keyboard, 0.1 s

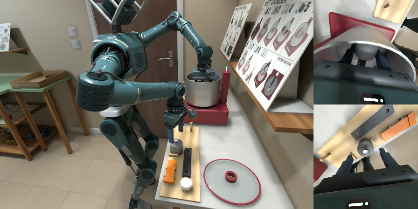R 51 444 572, 0 100 0, -56 0 -83, 77. L 227 368 842, 0 100 0, -98 0 20, 57. Base. Camera 551, -3 45 89, 100 7 0

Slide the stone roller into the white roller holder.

L> f2 e1 x10
